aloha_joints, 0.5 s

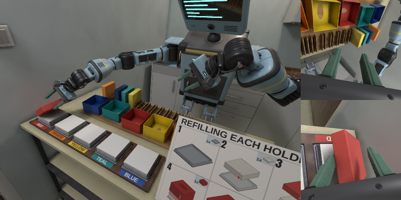R joints 106 46 -89 35 -131 43 -3, 717 -674 927, 54 -57 -62, 0 -74 68, 63. L joints 110 17 -58 75 112 -86 56, 528 -29 1126, -22 -70 -68, 0 -70 72, 38. Torso joints 416. Base. Camera 1068 85 1339, -79 -38 -49, -46 88 5
[1.924, 0.289, -1.021, 1.314, 1.959, -1.494, 0.983, 0.34, 1.843, 0.796, -1.551, 0.607, -2.281, 0.747, -0.047, 0.57, 0.416, 0.000, 0.000, 0.000]

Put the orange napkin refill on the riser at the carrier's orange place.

[1.924, 0.289, -1.021, 1.315, 1.959, -1.494, 0.984, 0.34, 1.771, 0.783, -1.576, 0.679, -2.382, 0.743, 0.132, 0.57, 0.416, 0.000, 0.000, 0.000]
